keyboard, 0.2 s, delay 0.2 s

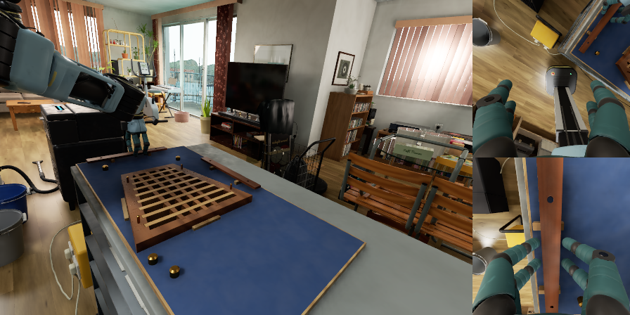R -371 336 884, 0 100 0, 68 0 -73, 32, tips 18 -24 131, 19 24 130, -19 24 131, -19 -24 131. L -647 65 742, 0 100 0, 97 0 -25, 112, tips 19 66 131, 19 -66 131, -19 -66 131, -19 66 131. Base. Camera 372, 3 35 94, 100 -8 0

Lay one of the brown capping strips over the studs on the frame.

R> x9 thumb 0 5 0 index 0 -4 0 middle 0 -4 0 ring 0 4 0
